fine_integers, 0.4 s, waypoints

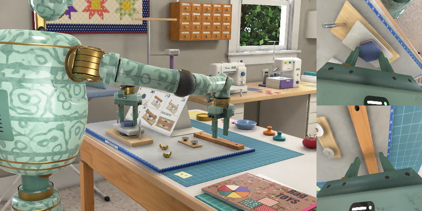R 569 -467 55, 0 0 -100, 96 -28 0, 56. L 404 -115 91, 1 0 -100, -11 99 0, 55. Base. Camera -866 -1137 484, 81 55 -20, 57 -82 1
56888,-46723,5490,-25104,-18878,-96,5581,40418,-11476,9106,-1745,31295,-48,5482,0,0,0

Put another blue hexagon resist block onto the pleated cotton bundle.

56842,-46748,3222,-25130,-18881,20,5581,40414,-11417,8655,-1677,31282,-61,4403,4,-26,2
